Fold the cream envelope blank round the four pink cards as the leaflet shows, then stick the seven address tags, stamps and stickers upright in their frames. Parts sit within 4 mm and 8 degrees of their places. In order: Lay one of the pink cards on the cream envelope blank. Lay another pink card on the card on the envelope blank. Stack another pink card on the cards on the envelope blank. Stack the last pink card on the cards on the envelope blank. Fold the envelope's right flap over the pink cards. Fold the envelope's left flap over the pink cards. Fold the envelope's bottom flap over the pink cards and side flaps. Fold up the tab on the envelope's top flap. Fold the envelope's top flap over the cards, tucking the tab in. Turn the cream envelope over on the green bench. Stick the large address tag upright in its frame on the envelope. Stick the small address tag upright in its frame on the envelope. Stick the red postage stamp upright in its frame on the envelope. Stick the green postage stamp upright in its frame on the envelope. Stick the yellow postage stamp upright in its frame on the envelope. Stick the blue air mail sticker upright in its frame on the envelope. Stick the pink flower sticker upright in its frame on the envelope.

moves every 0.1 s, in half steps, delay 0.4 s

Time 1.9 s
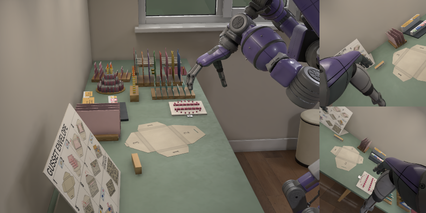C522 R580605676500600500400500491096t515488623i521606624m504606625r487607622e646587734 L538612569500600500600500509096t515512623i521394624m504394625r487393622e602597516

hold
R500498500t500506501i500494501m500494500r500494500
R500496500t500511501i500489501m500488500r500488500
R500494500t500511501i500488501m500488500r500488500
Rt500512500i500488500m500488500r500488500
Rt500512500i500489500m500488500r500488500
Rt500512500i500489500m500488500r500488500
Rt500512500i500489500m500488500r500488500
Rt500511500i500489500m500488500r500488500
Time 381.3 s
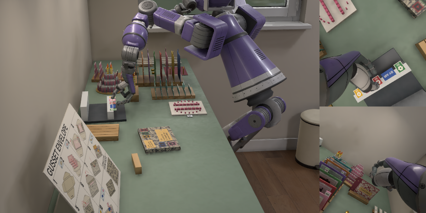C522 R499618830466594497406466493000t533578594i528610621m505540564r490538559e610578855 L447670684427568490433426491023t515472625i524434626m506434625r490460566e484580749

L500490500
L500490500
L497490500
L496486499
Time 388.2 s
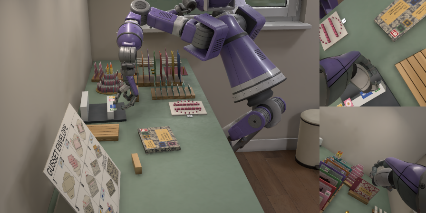C522 R499618830466594497406466493000t533578594i528610621m505540564r490538559e610578855 L453665661435575491426434490024t515473624i523434625m506434625r490460566e474577727

L500500500
L500500500500500500500
L500504500
L500514500499500502500
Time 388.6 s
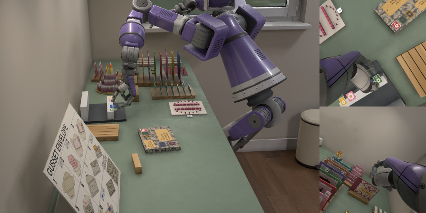C522 R499618830466594497406466493000t533578594i528610621m505540564r490538559e610578855 L450665664429570490431428491024t515473624i523434625m506434625r490460566e476574731

L501526498499500504500
L501530498499500504500
L500528500499500504500
L492516501500500503500
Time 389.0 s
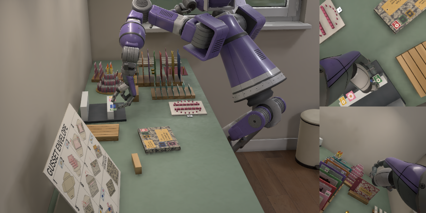C522 R499618830466594497406466493000t533578594i528610621m505540564r490538559e610578855 L450665664429569490431428491024t515473624i523434625m506434625r490460566e476574730

L486506499
L488496499
L496492499
L498490499
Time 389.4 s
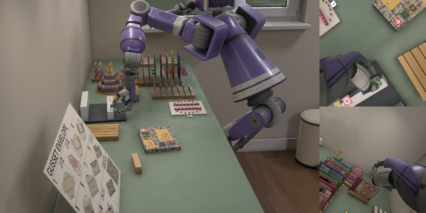C522 R499618830466594497406466493000t533578594i528610621m505540564r490538559e610578855 L450671663426567490434426491024t515473624i523434625m506434625r490460566e474578729

L498492499
L497490500
L497486500
L494484501
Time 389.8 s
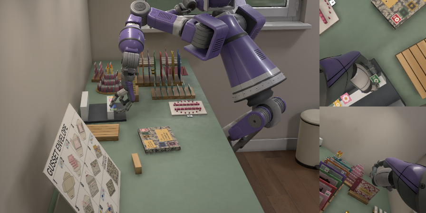C522 R499618830466594497406466493000t533578594i528610621m505540564r490538559e610578855 L448670663426567490434426491024t515473624i523434625m506434625r490460566e474578729

L493484499
L493474499
L498466499
L500476500
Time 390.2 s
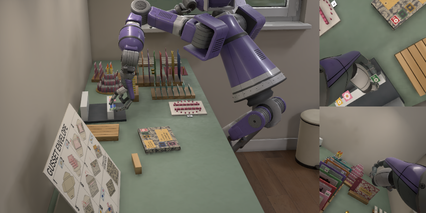C522 R499618830466594497406466493000t533578594i528610621m505540564r490538559e610578855 L447668663426567490434426491024t515473624i523434625m506434625r490460566e475577729

L500492500
hold
L500500500
hold
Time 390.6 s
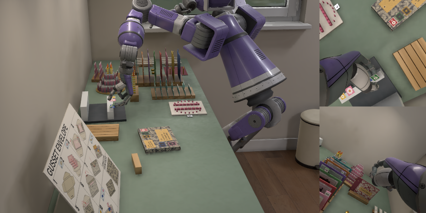C522 R499618830466594497406466493000t533578594i528610621m505540564r490538559e610578855 L446662663426567490434426491024t515473624i523434625m506434625r490460566e476574730

L500496500
L500490500
L506486492t500494500i500505500m500505500
L517492478501498496500e496492482
L533498457501498493500t500494500i500505500m500505500e490494461
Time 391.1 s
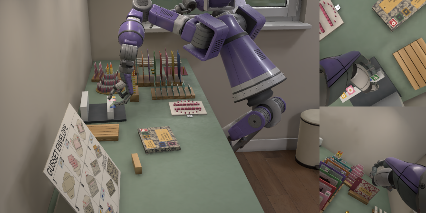C522 R499618830466594497406466493000t533578594i528610621m505540564r490538559e610578855 L446662663426567490434426491024t515473624i523434625m506434625r490460566e476573731

L550500435501498488500t500497499i500501499m500501499
L562500421503496487500t501493498i500503499m500503499r500500498
L566504415501496486500t500499500i501500500m500501500r499500500
L565510416501496486500t500497499i500502500m500502500r500500499e483516424
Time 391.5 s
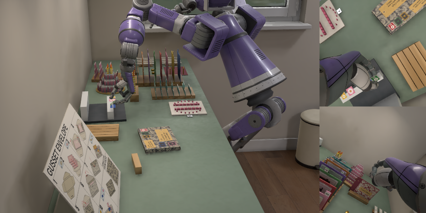C522 R499618831466594497406465493000t533578594i528610621m505540564r490538559e610578855 L449660660428568490432427490015t515468625i523438625m506438625r490460566e476572729

L565516416502496484500t500494498i499503499m500503499r500500497e487520416
L564524418504496485500t500502501i500500501m500500501r500500501e489528413
L564530418503496487500t500501500i500499500m500499500r500500501e494532414
L559532424501496486500t500498500i500501500m500501500r500499500
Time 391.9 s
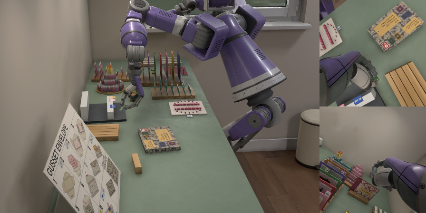C522 R499618830466594497406465493000t533578594i528610621m505540564r490538559e610578855 L462660644435575489426434488008t515463624i524440625m506441625r490460565e473574716

L550532435501496486500t500503501i500500501m500499500r500500501
L538532451502498484500i500500501
L521530473504498482500m500499501
L506526492503500480500
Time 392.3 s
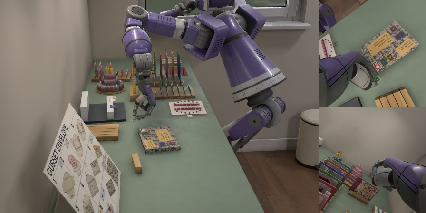C522 R499618830466594497406465493000t533578594i528610621m505540564r490538559e610578855 L476666627443581490420442484007t515463623i524441625m506441625r490460565e471579698

L503518500504500472500
L503514502505500468500
L502512501506500469500
L500510500505500474500
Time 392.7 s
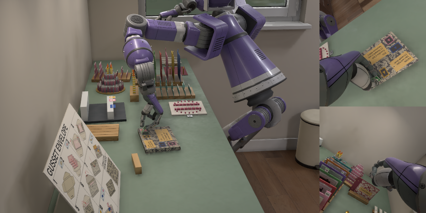C522 R499618830466594497406465493000t533578594i528610621m505540564r490538559e610578855 L483673618454588491414453482010t515465624i523441626m506441625r490460566e471587687

L500506500505500481500
L500502500501500488500
hold
L500500500
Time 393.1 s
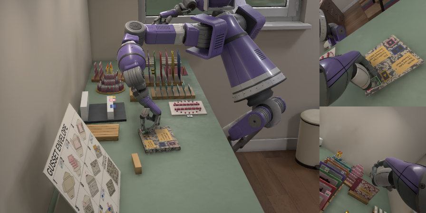C522 R499618830466594497406466493000t533578594i528610621m505540564r490538559e610578855 L484676619473596495406473481010t515465625i523441626m506441626r490460566e470594687

hold
hold
L501502498502496494500
L501504498504494488500e504506485
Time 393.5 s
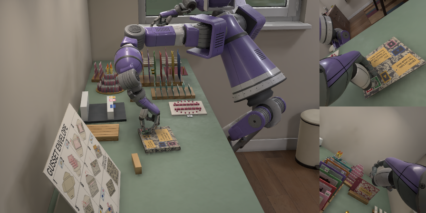C522 R499618830466594497406466493000t533578594i528610621m505540564r490538559e610578855 L485676619481598495404480480010t515465625i523441626m506441626r490460566e470598687

L500504497506496479500
L496504499507500472500
L494504498506500469500i500499500
L496504499507500472500
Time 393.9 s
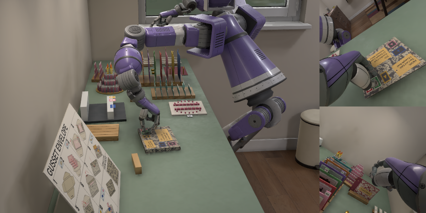C522 R499618830466594497406466493000t533578594i528610621m505540564r490538559e610578855 L485677618484599496404483479010t515465625i523441626m506441626r490460566e470598686

L498504499506500479500
L500506500504500485500
L500506500t500499500
hold
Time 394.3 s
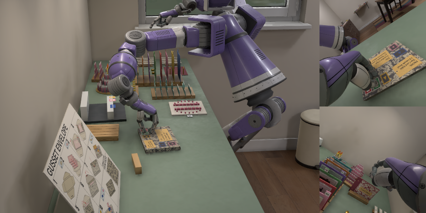C522 R499618830466594497406466493000t533578594i528610621m505540564r490538559e610578855 L485677618503600500403503477010t515466624i523441626m506441626r490460566e471603683

Lt500498500
hold
Lt501497499
L502500501
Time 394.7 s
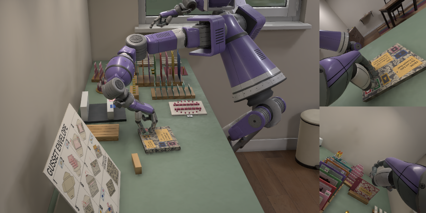C522 R499618831466594497406466493000t533578594i528610621m505540564r490538559e610578855 L485677618512599502403512478011t515467625i523441626m506441626r490460566e472607680

L500492503t501499499i500498500m500498500
L496478512500500503500t501507500i500493500m500493500
L489468527499500507500e489466534
L477472553498502516500t500506501
L467478575494502523500
L461482592493502528500t499501500
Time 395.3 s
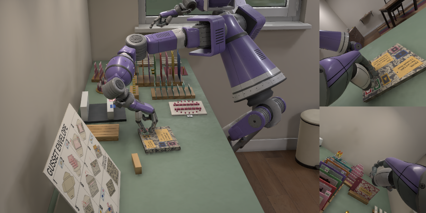C522 R499618830466594497406466493000t533578594i528610621m505540564r490538559e610578855 L485676618512599503403512478009t515464624i523441626m506441626r490460566e472607680

L461482596493502528500e496444603
L460482593495504526500
L460484593495504529500
L460488593495504529500e520456592
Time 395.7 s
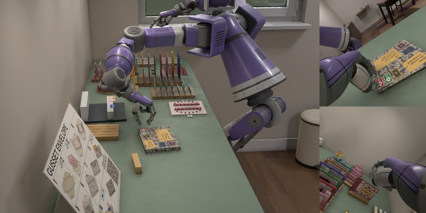C522 R499618830466594498406466493000t533578594i528610621m505540564r490538559e610577855 L480671628501600500402501478023t515472625i523434626m506434626r490460566e468599693

L458490596495502529500e529454593
L459492598496502528500e534462593
L460494593496502528500e539466586
L459498595495504529500e544472583
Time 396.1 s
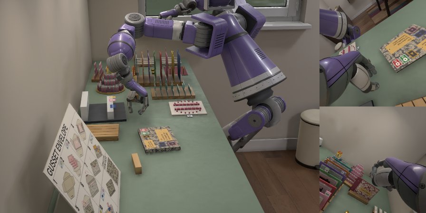C522 R499618830466594497406466493000t533578594i528610621m505540564r490538559e610577855 L471667648479598496404479481023t515472624i523434626m506434626r490460566e469588715

L458500599497504530500e550478585
L459502598498504529500e552480576
L458504596498504529500e553462556
L460504590496504528500e549442531
